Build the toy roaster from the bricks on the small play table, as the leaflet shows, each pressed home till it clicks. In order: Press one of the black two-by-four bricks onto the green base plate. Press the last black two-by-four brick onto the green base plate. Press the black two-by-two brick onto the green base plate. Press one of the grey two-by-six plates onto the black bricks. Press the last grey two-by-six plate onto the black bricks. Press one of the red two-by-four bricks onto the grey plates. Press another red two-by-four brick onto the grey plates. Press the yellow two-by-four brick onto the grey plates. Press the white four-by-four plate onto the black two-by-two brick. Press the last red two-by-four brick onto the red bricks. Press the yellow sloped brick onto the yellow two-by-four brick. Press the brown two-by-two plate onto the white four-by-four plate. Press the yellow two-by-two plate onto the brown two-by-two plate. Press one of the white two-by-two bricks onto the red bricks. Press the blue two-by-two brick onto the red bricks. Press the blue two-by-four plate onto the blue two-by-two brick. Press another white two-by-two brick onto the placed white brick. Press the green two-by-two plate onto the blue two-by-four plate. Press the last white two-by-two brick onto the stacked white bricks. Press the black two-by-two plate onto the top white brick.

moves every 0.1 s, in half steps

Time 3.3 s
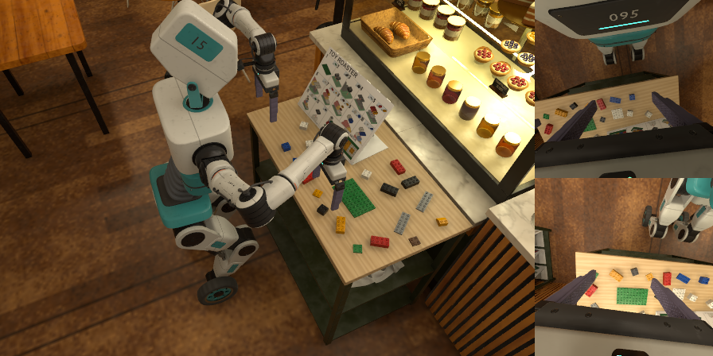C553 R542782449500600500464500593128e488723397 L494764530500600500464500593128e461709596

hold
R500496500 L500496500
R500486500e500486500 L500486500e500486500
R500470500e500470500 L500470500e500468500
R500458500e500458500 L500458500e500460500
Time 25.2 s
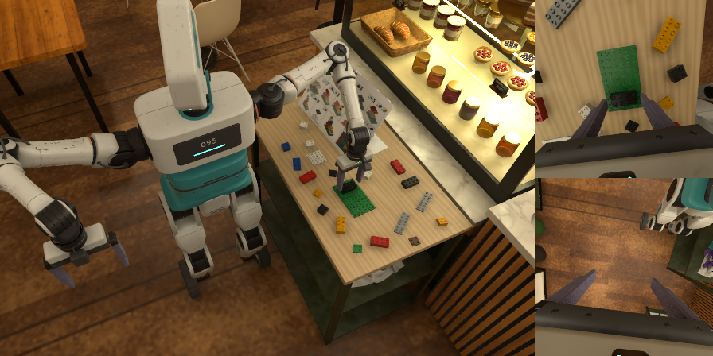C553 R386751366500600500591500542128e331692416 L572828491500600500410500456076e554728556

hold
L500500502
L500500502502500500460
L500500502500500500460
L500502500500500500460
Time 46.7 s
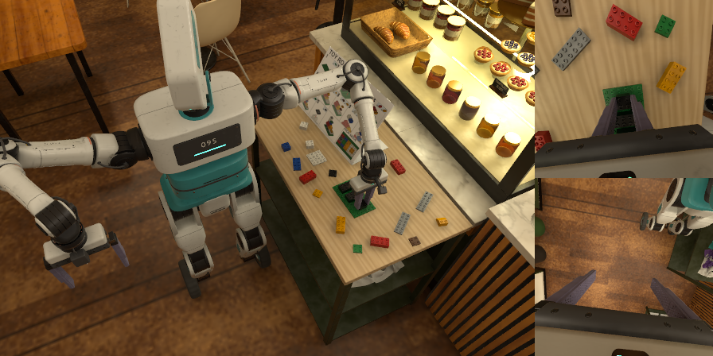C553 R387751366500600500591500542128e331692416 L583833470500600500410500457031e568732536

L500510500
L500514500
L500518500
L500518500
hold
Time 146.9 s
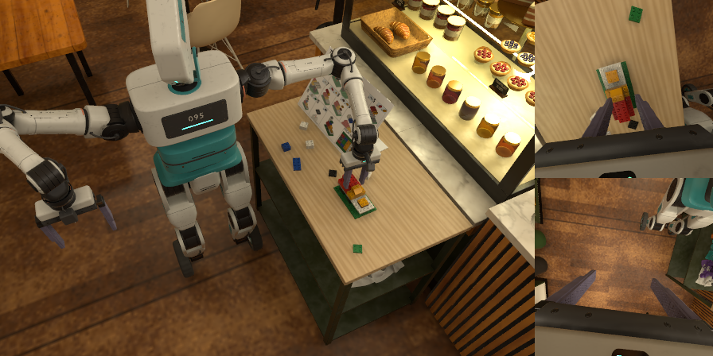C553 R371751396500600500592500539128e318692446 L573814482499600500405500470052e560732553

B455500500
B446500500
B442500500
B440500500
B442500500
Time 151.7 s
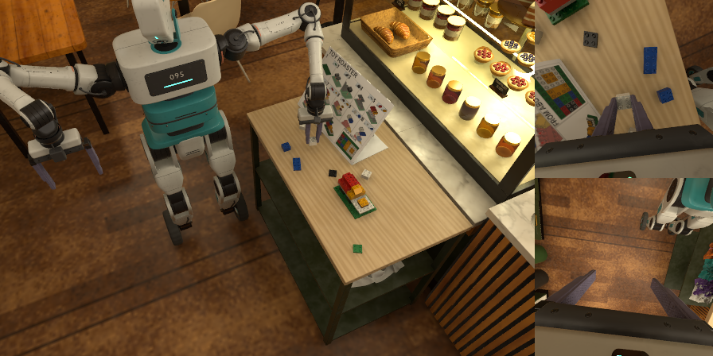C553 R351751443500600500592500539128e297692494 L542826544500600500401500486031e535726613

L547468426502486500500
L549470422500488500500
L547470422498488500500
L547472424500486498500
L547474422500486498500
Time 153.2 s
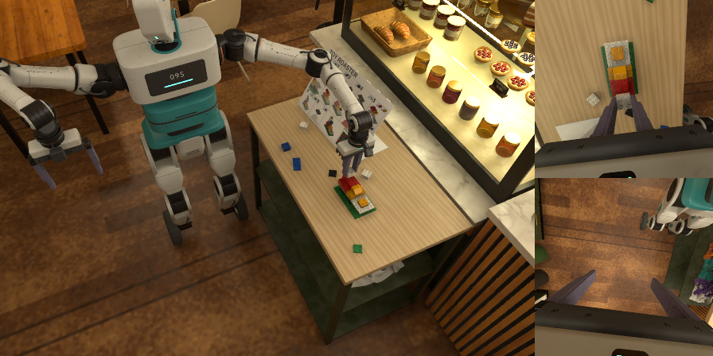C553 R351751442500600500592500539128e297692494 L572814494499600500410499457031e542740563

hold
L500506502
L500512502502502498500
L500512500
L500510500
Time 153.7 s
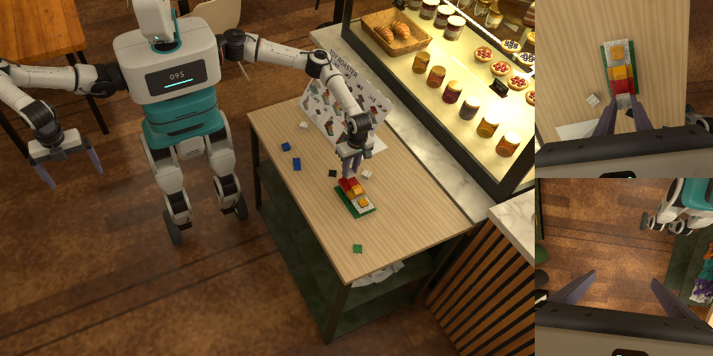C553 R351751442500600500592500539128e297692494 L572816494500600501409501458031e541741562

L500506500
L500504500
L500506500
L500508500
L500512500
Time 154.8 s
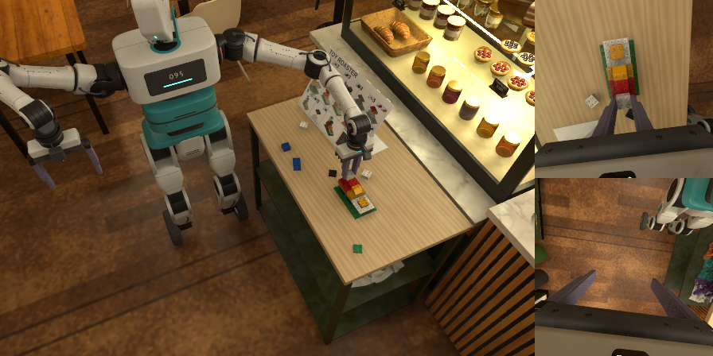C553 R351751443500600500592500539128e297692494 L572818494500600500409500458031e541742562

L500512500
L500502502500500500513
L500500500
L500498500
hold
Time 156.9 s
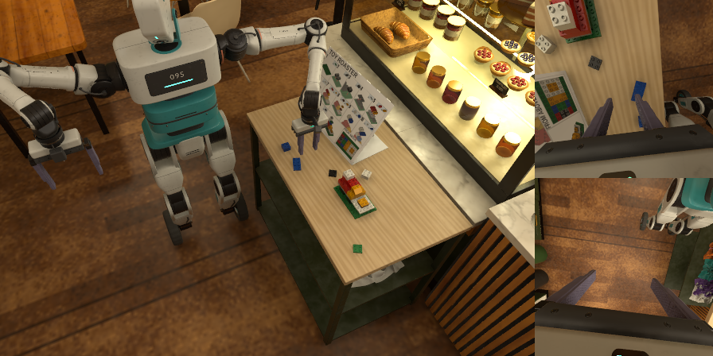C553 R351751442500600500592500539128e297692494 L533821529501600500408501461052e540733601

L430518564
L432518562500502502500
L439518555500502502500
L454516542502502502500
L471514528
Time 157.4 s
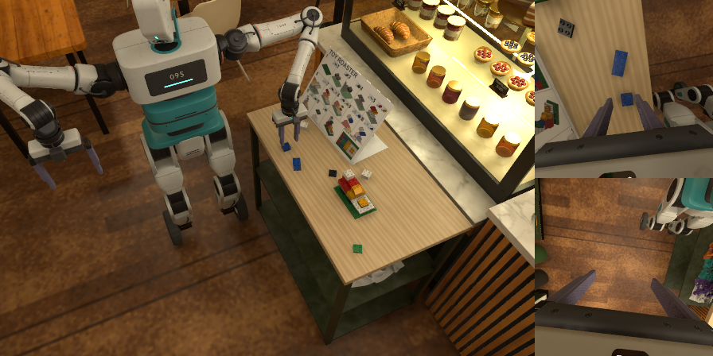C553 R351751442500600500592500539128e297692494 L516825544501600500407500463052e536728610

L485508513
L496502504
hold
hold
L500518500
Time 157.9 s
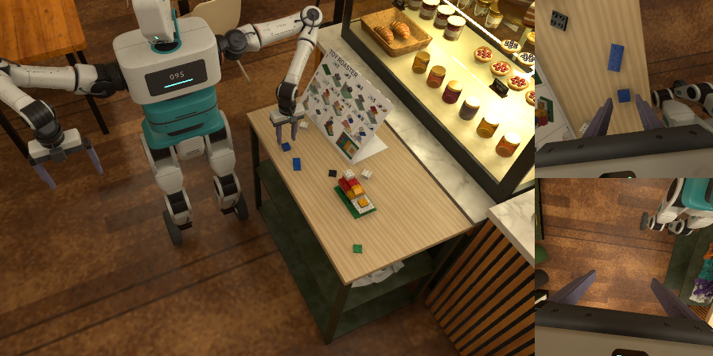C553 R351751442500600500592500539128e297692494 L514826546500600500407500463052e536727610

L500534498
L500538498
L500532500
L498522500
L500514500
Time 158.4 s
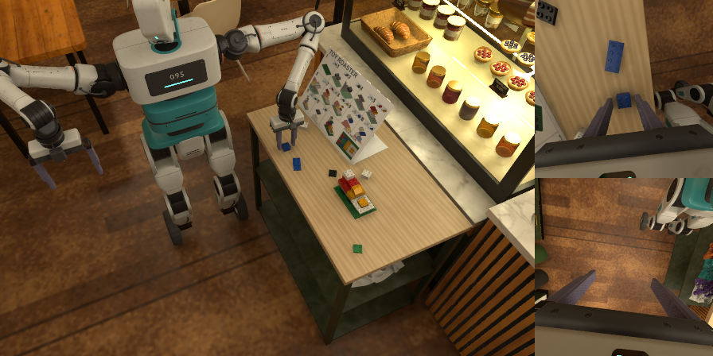C553 R351751442500600500592500539128e297692494 L514835546500600501407500463052e538731606

hold
L500502500
L498500500498500500460
L498500500498500500460
L500500500500500500460
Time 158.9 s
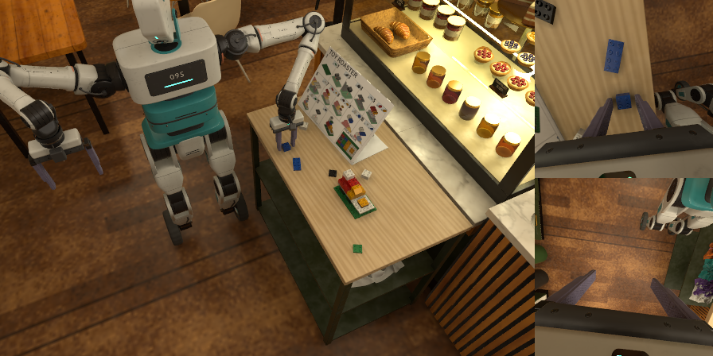C553 R351751442500600500592500539128e297692494 L514836546500600500407500463044e538731606

L502500500500500500460
L502500498500500500490
L500500500500500500490
L500496500500500500490
L500474500
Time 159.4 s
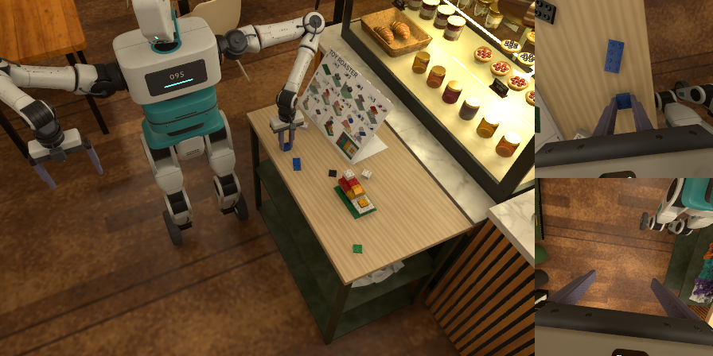C553 R351751442500600500592500539128e297692494 L514836546500600500407500463031e538731607

L505452494
L526450476
L550458452
L564464439502498500500
L568468438
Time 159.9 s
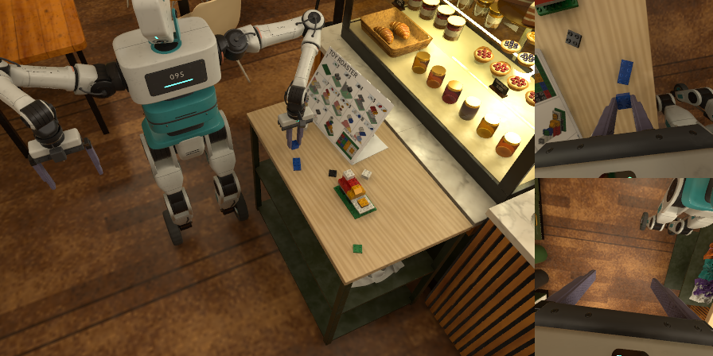C553 R351751442500600500592500539128e297692494 L523823537500600500407500463031e538730606

L566468437500498500500
L566468437
L568468438498498498500
L568470436e513510449
L566472436500498498500e513506441
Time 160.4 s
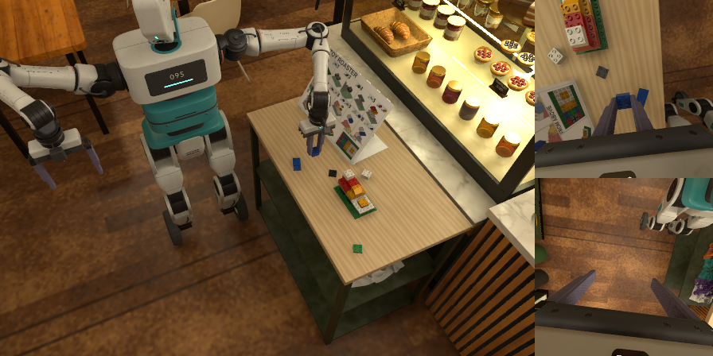C553 R351751442500600500592500539128e297692494 L542814519499600500408499461031e542735593

L568474436500498498500e509510439
L568476436
L568480436500498498500
L568484432
L568490432498498498500
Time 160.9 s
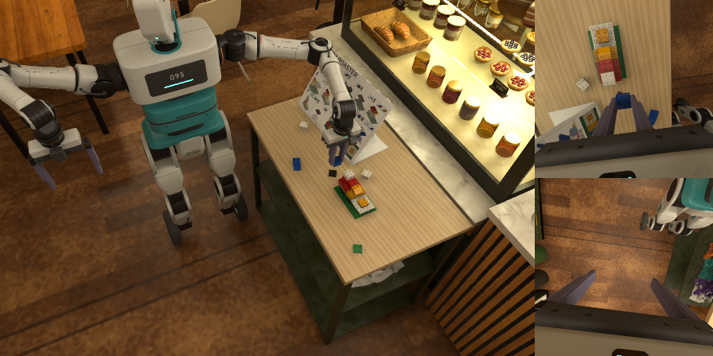C553 R351751442500600500592500539128e297692494 L559808503499600501409499460031e543738573

L564498435
L557506441498498498500
L544514456
L529518472500498496500
L515512487
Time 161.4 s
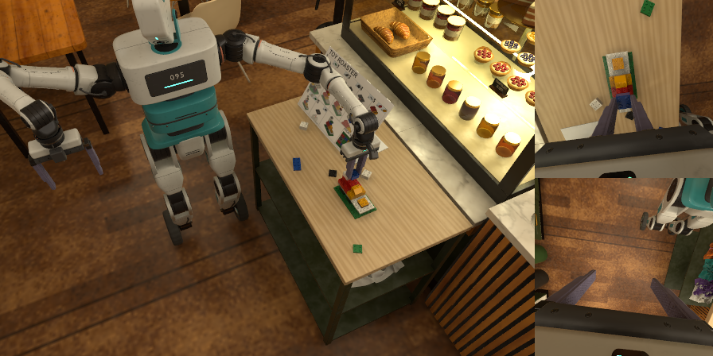C553 R351751442500600500592500539128e297692494 L574810487499600501409499458031e539740553

hold
hold
hold
hold
L502506500
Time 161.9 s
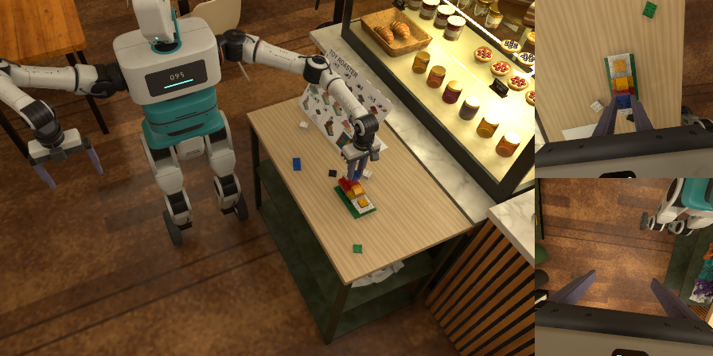C553 R351751442500600500592500539128e297692494 L575810487500600500409500458031e539740553

L502510500
L500520500
L500526500
L500524500498500500500
L500516502
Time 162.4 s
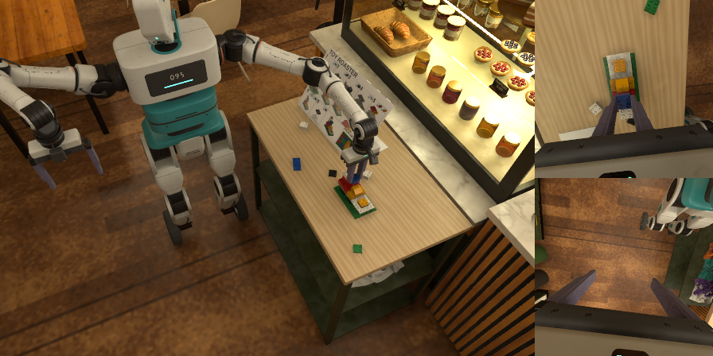C553 R351751442500600500592500539128e297692494 L575816487500600500409500458031e539742552

L500510502
hold
L498504500
L498508500
L500512500
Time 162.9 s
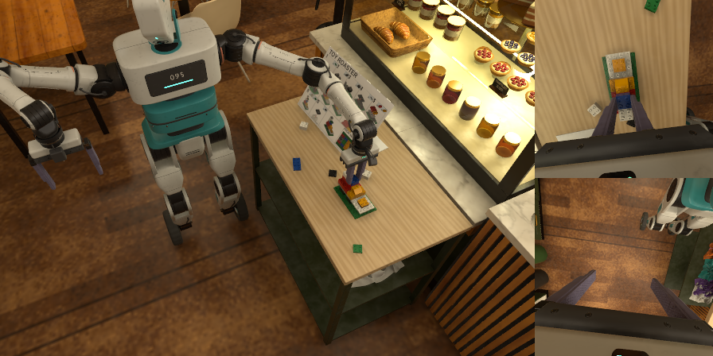C553 R351751442500600500592500539128e297692494 L575817487500600499409500458031e539743553

L500518500
L502524500
L502526500
hold
hold
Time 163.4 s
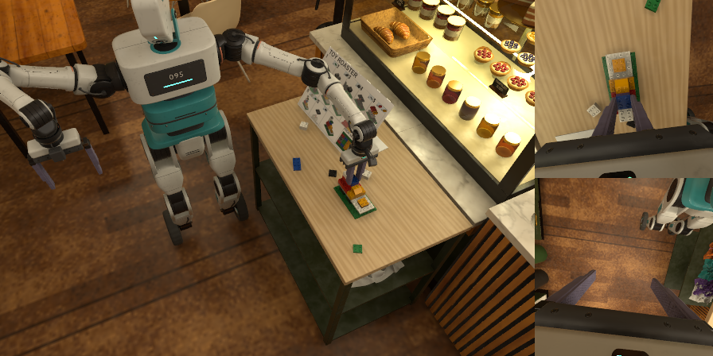C553 R351751443500600500592500539128e297692494 L575818487500600499409500458031e538743552

hold
L500512500
L502502500500502500513
L502500500
hold
hold
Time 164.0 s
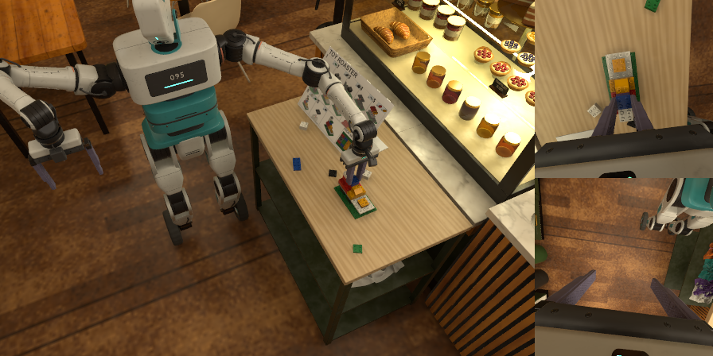C553 R351751442500600500592500539128e297692494 L575818487500600499409500458041e539743553

hold
hold
L498496500
L498480500
L498464504500504500540
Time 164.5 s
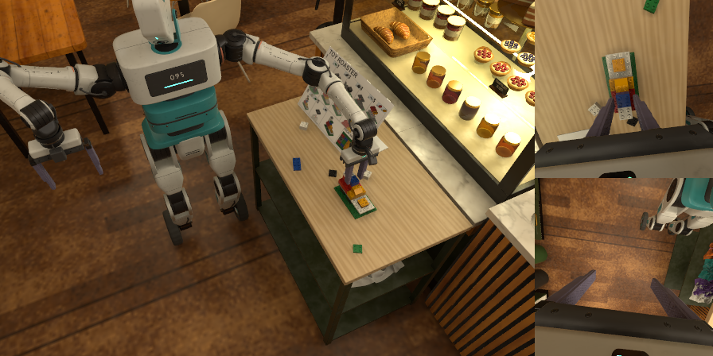C553 R351751442500600500592500539128e297692494 L575816487500600499409500459044e539742553

L483458515500522500500
L466462527502544500500
L455472534500554500500
L449484538500556502500
L446494539502556502500
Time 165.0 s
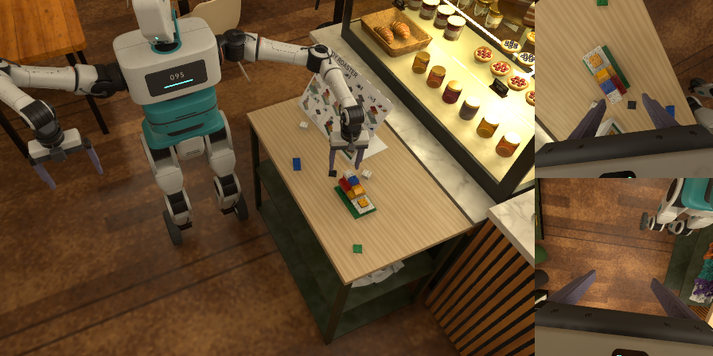C553 R351751442500600500592500539128e297692494 L564807496501600499400501502084e542739567

L446500539502556502500
L446506541500554502500
L446510541500554502500
L448516540502556502500
L449520538502556502500
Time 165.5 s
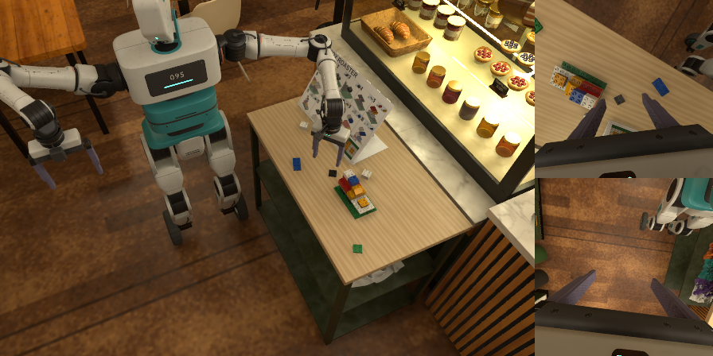C553 R351751442500600500592500539128e297692494 L551809506500600500412501548084e543738581

L449522538500554502500
L449524538500554500500
L451526536502554500500
L451528534502554502500
L451532534502554502500
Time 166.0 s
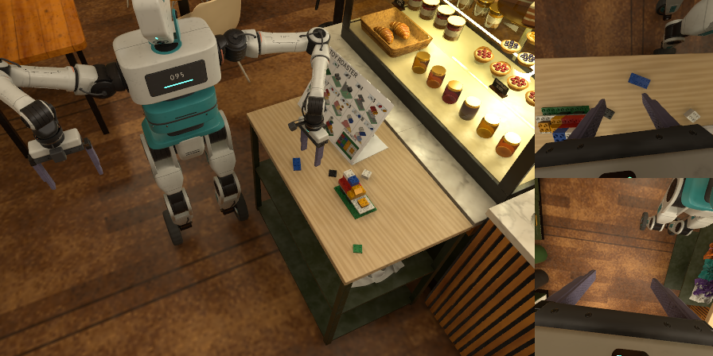C553 R351751442500600500592500539128e297692494 L535817517500600500454500589084e542737590

L453532534500554500500
L455532530500550502500
L462532525500546502500
L472528518500536500500
L483520513502524500500
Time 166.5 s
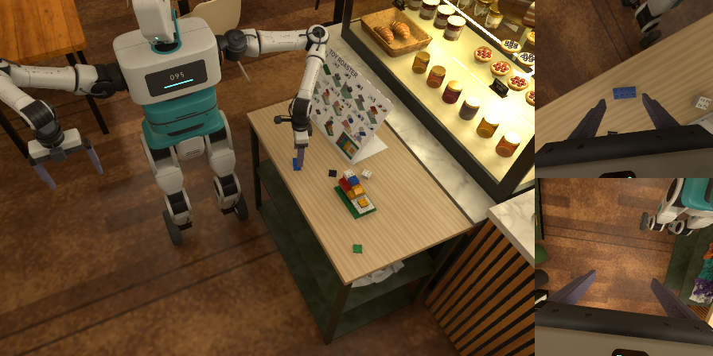C553 R351751442500600500592500539128e297692494 L525826523500600500495500600084e542737594

L492510505502512500500
hold
hold
hold
L500520500e502498498
L500540500498500502500e501502490
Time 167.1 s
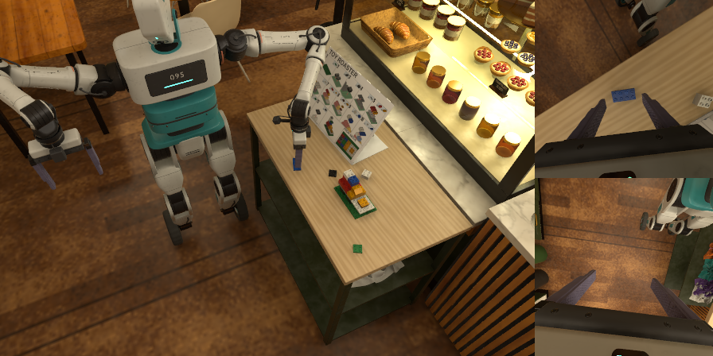C553 R351751442500600500592500539128e297692494 L524828524500600500498500600084e542737593

L500544498
L500540500
L500528502
L500516500500500500460
L500506498500500500460
